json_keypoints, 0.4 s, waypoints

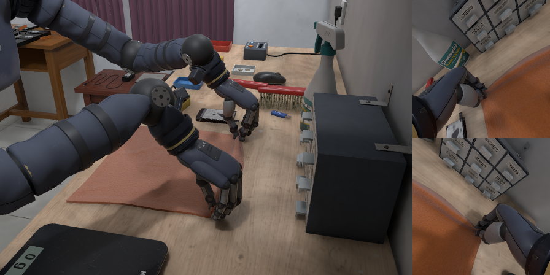R 614 -77 817, 0 0 -100, 100 2 0, 0, tips 15 38 124, 22 51 126, 4 51 125, -13 47 121, -28 49 109. L 612 198 817, 1 0 -100, -100 -2 -1, 0, tips 14 -38 124, 21 -52 126, 2 -50 125, -13 -47 122, -28 -49 109. Camera 710 -601 1233, -20 86 -47, 98 22 0
{"right": {"points": [613.1, -77.7, 936.6, 603.6, -77.5, 816.6, 623.6, -77.2, 816.7], "thumb": [14.9, 37.6, 124.5], "index": [21.7, 50.6, 125.8], "middle": [3.6, 50.6, 125.0], "ring": [-12.5, 47.1, 121.2], "little": [-27.8, 48.9, 109.4]}, "left": {"points": [611.5, 198.1, 936.5, 602.5, 198.0, 816.4, 622.5, 198.4, 816.6], "thumb": [14.3, -38.2, 123.7], "index": [21.1, -51.6, 126.0], "middle": [2.4, -50.4, 125.1], "ring": [-12.5, -46.5, 122.0], "little": [-27.7, -48.9, 109.4]}}

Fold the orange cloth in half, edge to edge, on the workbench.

{"right": {"points": [625.3, -77.8, 961.1, 614.9, -78.2, 841.1, 634.9, -77.8, 841.0], "thumb": [23.1, 85.5, 93.1], "index": [17.3, 22.2, 109.7], "middle": [5.2, 37.5, 117.2], "ring": [-12.5, 47.9, 122.0], "little": [-27.5, 48.4, 109.3]}, "left": {"points": [623.5, 198.6, 959.7, 613.6, 198.7, 839.7, 633.6, 199.1, 839.7], "thumb": [22.3, -84.2, 94.6], "index": [18.1, -22.0, 110.0], "middle": [5.6, -36.2, 117.2], "ring": [-12.5, -46.4, 122.0], "little": [-27.5, -48.5, 109.3]}}
